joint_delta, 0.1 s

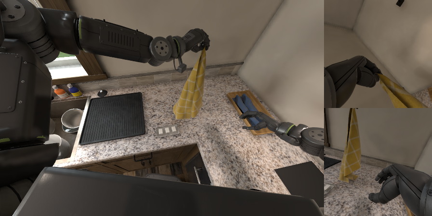R joints 82 103 -110 119 144 -15 -38, 403 -352 1152, 16 54 -83, 96 9 25, 35, tips 13 16 105, 18 63 105, 3 64 106, -10 64 102, -23 65 91. L joints 116 23 -116 104 157 25 -45, 566 -114 1396, 49 -62 -62, -36 51 -78, 0, tips 11 -49 97, 18 -45 104, 3 -45 104, -10 -41 102, -23 -43 92. Torso joints 943. Base. Head 6 54. Camera 126 5 1603, 58 6 -81, 10 -100 0

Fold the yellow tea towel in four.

R500500500500500500500499t500500500i500500500m500500500r500501500l500500500 Lt506486491i499516492m501507496r500500500l500500500
